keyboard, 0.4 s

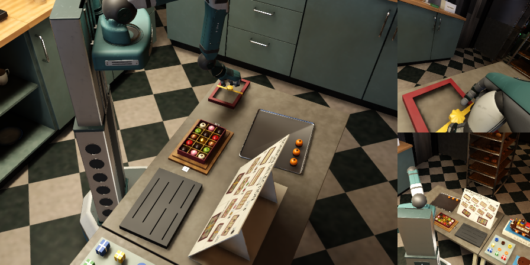R 164 1185 1471, 0 94 34, 100 0 0, 23, tips 15 21 124, 15 74 125, 6 44 75. Base. Camera 1231, 1 71 70, 100 -2 0

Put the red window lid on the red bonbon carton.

> f11
